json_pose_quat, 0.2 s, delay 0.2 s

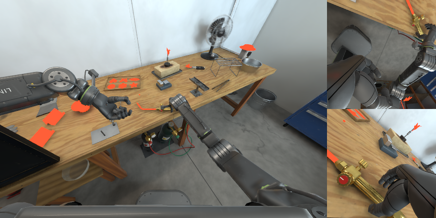R 631 -51 804, 10 1 -99, 99 6 10, 46, tips 13 10 105, 18 68 105, 3 69 105, -11 69 102, -23 71 92. L 392 115 1069, 0 -100 -6, 10 -6 99, 16, tips 14 -20 91, 14 -59 91, 5 -37 62, -8 -34 56, -18 -33 50. Base. Head 0 49. Camera 132 2 1358, 66 0 -75, 0 -100 0
{"right": {"position": [0.631, -0.051, 0.804], "rotation": [0.036, 0.684, 0.727, 0.038], "gripper": 0.046, "thumb": [0.013, 0.010, 0.105], "index": [0.018, 0.068, 0.105], "middle": [0.003, 0.069, 0.105], "ring": [-0.011, 0.069, 0.102], "little": [-0.023, 0.071, 0.092]}, "left": {"position": [0.392, 0.115, 1.069], "rotation": [0.684, 0.728, 0.034, -0.034], "gripper": 0.016, "thumb": [0.014, -0.020, 0.091], "index": [0.014, -0.059, 0.091], "middle": [0.005, -0.037, 0.062], "ring": [-0.008, -0.034, 0.056], "little": [-0.018, -0.033, 0.050]}, "base": [0.000, 0.000, 0.000], "head": [0.001, 0.849]}

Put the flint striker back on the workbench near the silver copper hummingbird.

{"right": {"position": [0.631, -0.052, 0.867], "rotation": [0.036, 0.684, 0.727, 0.037], "thumb": [0.012, 0.009, 0.104], "middle": [0.003, 0.069, 0.106], "ring": [-0.010, 0.069, 0.102]}, "left": {"position": [0.392, 0.114, 1.069], "index": [0.013, -0.059, 0.091], "ring": [-0.009, -0.034, 0.056], "little": [-0.017, -0.033, 0.050]}}
